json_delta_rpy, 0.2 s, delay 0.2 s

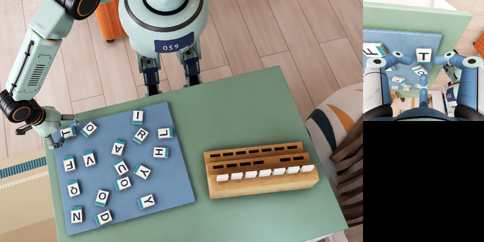R 333 -430 37, -2 31 -95, -90 41 15, 47, tips 0 -31 133, 27 15 132, -27 16 132. Base. Camera 939 -200 1291, -39 10 -91, 26 97 0

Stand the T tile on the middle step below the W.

{"arm": {"position": {"x": 0.0, "y": 0.2, "z": -5.3}}}
